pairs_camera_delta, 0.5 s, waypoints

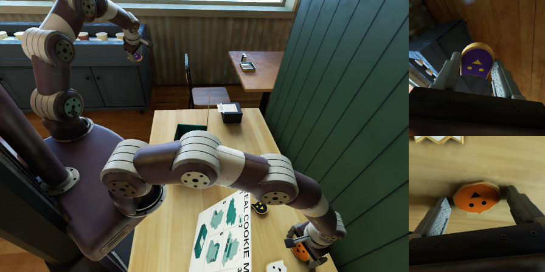R 341 400 685, 1 71 71, -39 -65 65, 93. L -371 -436 1045, -23 23 95, -44 84 -31, 52. Base. Camera 1545, 3 -72 -69

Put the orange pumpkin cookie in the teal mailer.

R: grip=-10 | L: position x=+0 y=+0 z=+0 grip=-2 | base forward=+0 left=+0 turn_left=+0.1
